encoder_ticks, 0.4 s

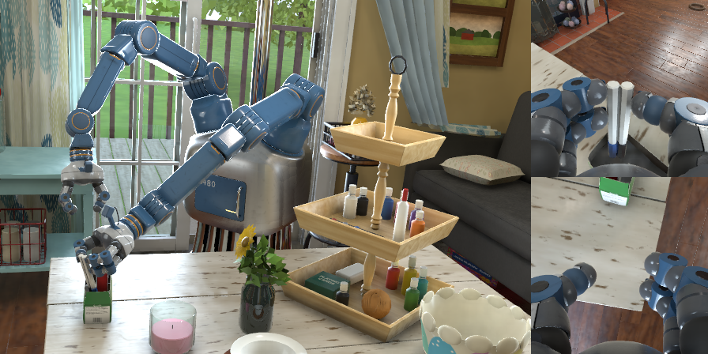R joints -4 58 -20 85 38 29 -2, 598 -153 195, 25 33 -91, 80 -60 0, 42, tips 0 -33 116, 15 31 117, -15 31 117. L joints 5 92 16 51 1 -28 54, 779 32 153, 92 -15 -37, -14 -99 6, 20, tips 0 21 108, 15 -19 109, -15 -22 109. Torso joints 18. Camera 1745 958 743, -86 -44 -27, -48 88 8
1997,2709,1823,3011,2484,2380,2026,42,0,-33,116,15,31,117,-15,31,117,2106,3100,2231,2623,2060,1724,2661,20,0,21,108,15,-19,109,-15,-22,109,18

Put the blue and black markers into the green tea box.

1997,2709,1823,3011,2484,2380,2026,43,0,-34,116,15,32,118,-15,31,117,2121,3148,2239,2589,2012,1715,2685,5,0,18,105,15,-16,107,-15,-19,108,18
